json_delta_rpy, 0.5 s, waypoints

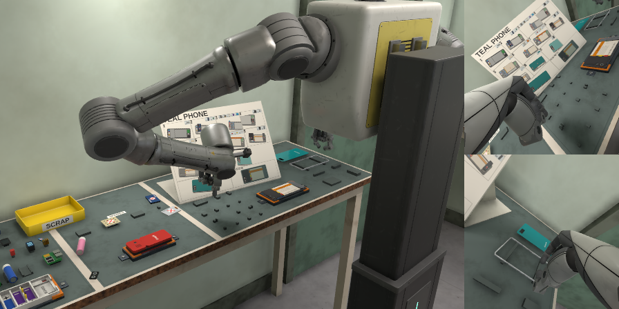R 477 -460 76, 0 0 -100, 100 -3 0, 5, tips 17 35 123, 19 67 124, 7 47 80, -11 43 71. L 411 144 97, 0 0 -100, -89 45 0, 0, tips 23 -48 87, 19 -52 135, 6 -47 80, -11 -43 72. Base. Camera -518 901 697, 69 -62 -37, -66 -75 2

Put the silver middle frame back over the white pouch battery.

{"right": {"position": {"x": -0.4, "y": 0.1, "z": 0.1}, "rotation": {"roll": 0.1, "pitch": 0.0, "yaw": 0.0}, "grip": 0.93, "thumb": {"thumb_x": -8.6, "thumb_y": -43.3, "thumb_z": 10.8}, "index": {"index_x": 5.5, "index_y": 43.0, "index_z": 11.3}, "middle": {"middle_x": -0.6, "middle_y": 58.9, "middle_z": 55.2}, "ring": {"ring_x": 0.0, "ring_y": 0.0, "ring_z": -0.7}}, "left": {"position": {"x": -1.1, "y": -0.7, "z": 0.2}, "thumb": {"thumb_x": 0.3, "thumb_y": -0.5, "thumb_z": 0.9}, "index": {"index_x": -0.1, "index_y": -0.6, "index_z": 0.0}, "middle": {"middle_x": 0.0, "middle_y": 0.0, "middle_z": -0.1}, "ring": {"ring_x": -0.1, "ring_y": -0.3, "ring_z": 0.1}}, "base": {"forward": 0.1, "left": 0.0, "turn_left": 0.0}}
